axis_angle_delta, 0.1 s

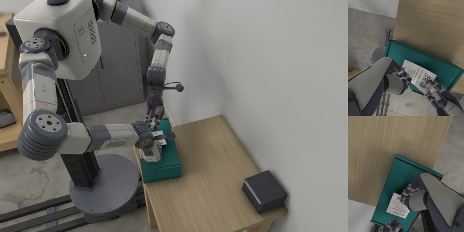R 445 -210 110, -1 85 -52, 17 -51 -84, 0, tips 15 40 124, 21 50 126, 4 52 125, -12 47 122, -28 49 110. L 410 -139 137, -12 -80 -59, -9 -58 81, 0, tips 15 -41 124, 21 -51 126, 4 -49 125, -12 -51 122, -27 -53 109. Base. Camera 638 -912 989, -13 70 -70, 98 18 0

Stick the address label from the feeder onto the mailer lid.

right position: -0.2 0.5 1.3; rotation: 0.10 -0.55 -0.83 1.8; thumb: 0.1 1.1 -0.4; index: -0.1 -0.8 -0.4; middle: 0.0 -0.4 -0.2; ring: 0.0 0.0 0.0; little: 0.0 0.0 0.0
left position: -0.4 0.9 0.8; thumb: 0.0 -0.4 -0.1; index: 0.0 0.3 -0.1; middle: 0.0 0.0 -0.1; ring: 0.0 0.0 0.0; little: 0.0 0.0 0.0
base: 0.0 0.0 0.0
